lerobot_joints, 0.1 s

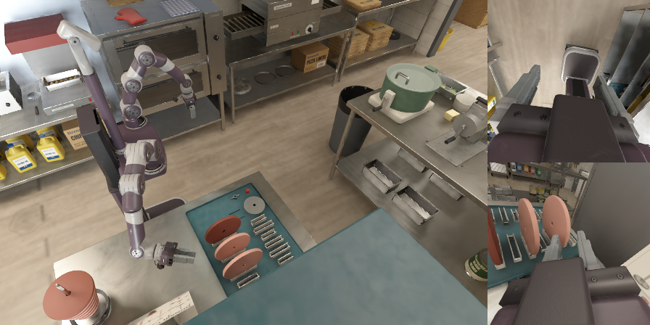R joints 113 49 34 65 -86 -78 5, 72 -729 218, 84 -53 -15, -41 -78 46, 30. L joints 0 17 10 117 0 36 0, 396 186 229, 0 0 -100, 0 -100 0, 94. Torso joints 752. Base. Camera 35 -1292 1398, 30 60 -75, 89 -45 0
{"right_j1.pos": 112.5, "right_j2.pos": 49.4, "right_j3.pos": 33.8, "right_j4.pos": 64.6, "right_j5.pos": -86.3, "right_j6.pos": -77.6, "right_j7.pos": 4.7, "right_grip.pos": 32, "left_j1.pos": -0.2, "left_j2.pos": 17.1, "left_j3.pos": 10.3, "left_j4.pos": 116.9, "left_j5.pos": 0.1, "left_j6.pos": 35.8, "left_j7.pos": 0.1, "left_grip.pos": 100, "t1.pos": 752.1, "forward.pos": 0.0, "left.pos": 0.0, "turn_left.pos": 0.0}

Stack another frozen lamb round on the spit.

{"right_j1.pos": 110.6, "right_j2.pos": 50.4, "right_j3.pos": 29.9, "right_j4.pos": 63.3, "right_j5.pos": -94.6, "right_j6.pos": -75.1, "right_j7.pos": 14.5, "right_grip.pos": 32, "left_j1.pos": -0.2, "left_j2.pos": 17.1, "left_j3.pos": 10.2, "left_j4.pos": 116.9, "left_j5.pos": 0.0, "left_j6.pos": 35.8, "left_j7.pos": 0.1, "left_grip.pos": 100, "t1.pos": 752.0, "forward.pos": 0.1, "left.pos": 0.0, "turn_left.pos": 0.0}
